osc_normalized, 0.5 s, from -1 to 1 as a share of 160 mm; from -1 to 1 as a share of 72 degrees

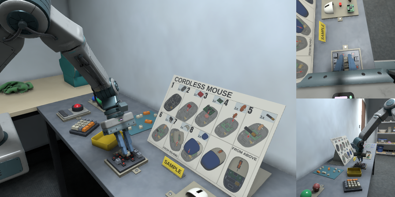R 458 -263 62, 2 -50 -86, -100 -3 0, 14. Camera 138 -791 505, 57 73 -38, 79 -62 -1

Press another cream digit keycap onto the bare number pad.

[-0.001, 0.000, -0.057, 0.001, 0.007, 0.000, 0.83]
